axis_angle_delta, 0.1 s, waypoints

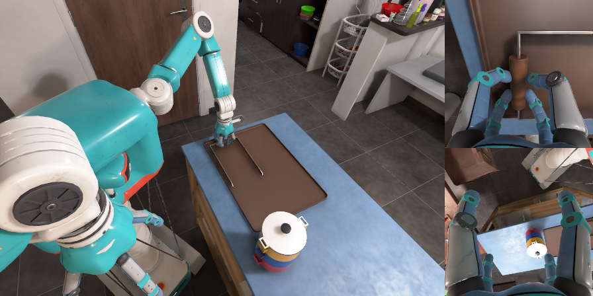R 405 -110 1262, 0 0 -100, 0 100 0, 126, tips 0 -73 123, 72 0 123, 0 72 123, -72 0 123. L 147 513 826, 0 0 -100, 96 28 0, 26, tips 0 19 122, 21 0 122, 0 -21 123, -19 0 122. Base. Camera 586 -119 1632, -39 55 -74, 81 59 2

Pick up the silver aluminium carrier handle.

right position: 0.0 0.0 0.0; rotation: -0.02 -0.95 0.31 0.2
left position: 0.7 -0.6 2.8; rotation: 0.10 0.24 -0.97 6.2; gripper: 1.1; thumb: 0.0 -3.0 -2.2; index: -4.1 0.0 -3.5; middle: 0.0 4.2 -3.7; ring: 4.0 0.0 -3.5
base: 0.0 0.0 0.0
